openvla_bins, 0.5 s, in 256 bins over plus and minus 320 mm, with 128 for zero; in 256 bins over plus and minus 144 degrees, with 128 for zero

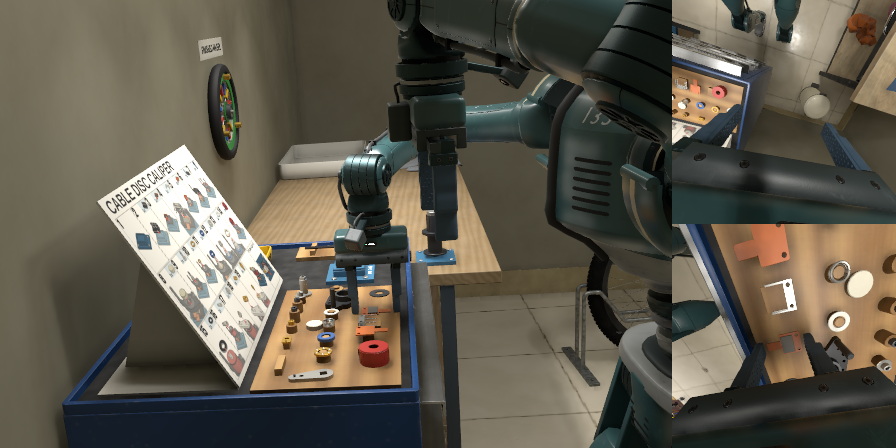R 63 126 1228, 8 96 26, -99 6 9, 53. L 103 -12 795, 8 96 26, 1 26 -97, 110. Base. Camera 466, -8 -96 -26

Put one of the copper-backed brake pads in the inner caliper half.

127 124 127 128 123 127 79 128 128 128 128 128 128 255 128 128 128
